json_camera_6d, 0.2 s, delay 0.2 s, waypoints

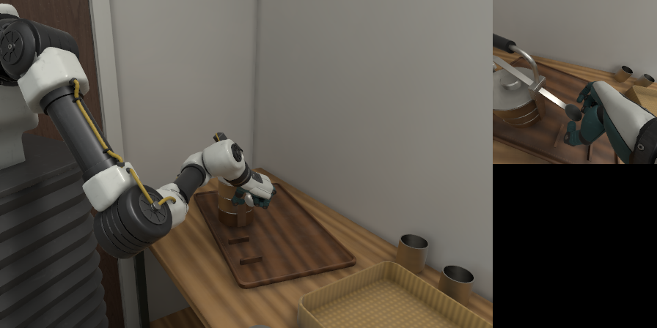R 15 108 1087, -14 72 67, 95 -9 30, 27, tips 16 18 107, 16 76 107, 6 44 74, -10 40 66, -21 39 59. Base. Camera 1434, 2 -93 -37
{"arm": {"position": [0.015, 0.108, 1.087], "rotation": [-0.275, -0.684, 0.676, 0.951, -0.088, 0.298], "gripper": 0.027, "thumb": [0.016, 0.018, 0.107], "index": [0.016, 0.076, 0.107], "middle": [0.006, 0.044, 0.074], "ring": [-0.010, 0.040, 0.066], "little": [-0.021, 0.039, 0.059]}, "base": [0.000, 0.000, 0.000]}

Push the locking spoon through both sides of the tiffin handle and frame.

{"arm": {"position": [0.013, 0.108, 1.087], "rotation": [-0.251, -0.692, 0.677, 0.959, -0.082, 0.272], "gripper": 0.007, "thumb": [0.017, 0.030, 0.106], "index": [0.018, 0.060, 0.108], "middle": [0.006, 0.044, 0.074], "ring": [-0.010, 0.041, 0.066], "little": [-0.021, 0.039, 0.059]}, "base": [0.000, 0.000, 0.000]}
